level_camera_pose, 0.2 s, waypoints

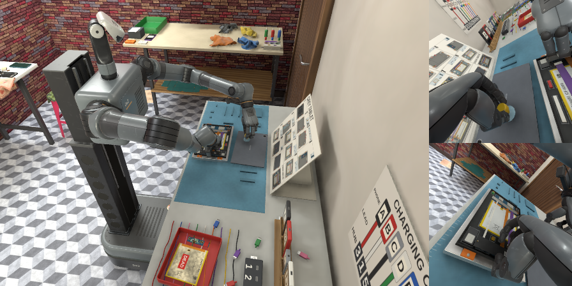R -27 920 997, 0 100 1, 33 -1 94, 12, tips 18 27 108, 26 66 108, 6 44 75, -13 40 67. L 153 890 1094, 0 100 -5, -30 5 95, 14, tips 16 -29 123, 25 -59 125, 6 -59 125, -14 -43 56. Base. Camera 950, -1 65 76, 100 1 0
R493730499500600501533499594012t500500500i500500500m500500500r500500500 L538723523500600495470505595014t500500500i500500500m500500500r500500500 B500500500

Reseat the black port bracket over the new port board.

R493731499500600501533499594011i500500501r500500499 L538723523500600495470505595000t505466486i498521491m500515492
